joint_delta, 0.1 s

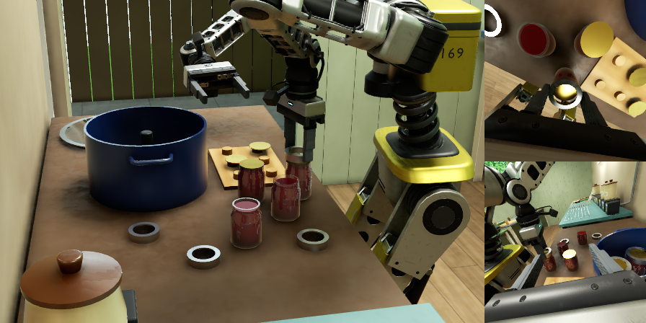R joints 81 51 -104 96 -9 61 -107, 375 -65 191, -33 93 -18, 94 34 -1, 88. L joints 112 13 -121 138 -94 57 146, 223 51 103, 0 0 -100, 43 -90 0, 58. Torso joints 416. Base. Camera 413 1402 637, -5 -92 -38, -100 5 0

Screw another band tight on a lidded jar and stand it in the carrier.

L488494488496479497509494 B500500500
